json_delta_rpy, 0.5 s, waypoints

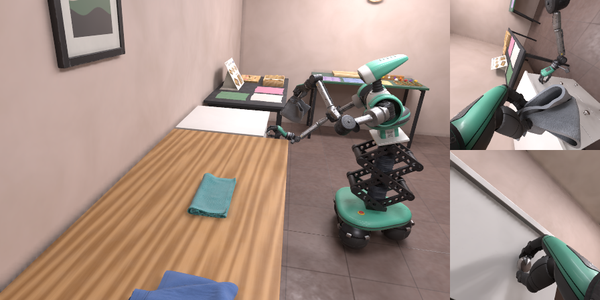R 792 -182 670, 94 0 -34, 34 -2 94, 21, tips 15 28 124, 24 64 125, 6 64 124, -10 42 57, -22 42 51. L 622 130 1013, 55 6 -83, -9 100 1, 8, tips 14 -32 124, 24 -55 125, 6 -55 124, -11 -43 56, -22 -42 51. Base. Camera 648 2281 1540, 18 -90 -39, -98 -21 3

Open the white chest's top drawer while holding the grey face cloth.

{"right": {"position": {"x": -10.7, "y": 0.0, "z": 2.6}, "rotation": {"roll": -0.5, "pitch": -0.9, "yaw": 0.5}, "grip": 0.07, "thumb": {"thumb_x": 4.1, "thumb_y": 33.6, "thumb_z": -14.5}, "index": {"index_x": -3.1, "index_y": -19.6, "index_z": -7.0}, "middle": {"middle_x": -1.4, "middle_y": -13.8, "middle_z": -6.1}, "ring": {"ring_x": -1.0, "ring_y": 0.8, "ring_z": -0.8}, "little": {"little_x": 0.6, "little_y": -0.8, "little_z": 0.5}}, "left": {"position": {"x": -1.3, "y": 0.0, "z": 0.9}, "rotation": {"roll": 0.0, "pitch": -0.1, "yaw": 0.0}, "grip": 0.00, "thumb": {"thumb_x": 3.4, "thumb_y": -21.7, "thumb_z": -7.7}, "index": {"index_x": -2.1, "index_y": 8.4, "index_z": -3.4}, "middle": {"middle_x": -0.7, "middle_y": 8.1, "middle_z": -3.6}, "ring": {"ring_x": -0.2, "ring_y": -0.3, "ring_z": -0.2}, "little": {"little_x": 0.5, "little_y": 0.2, "little_z": 0.3}}}
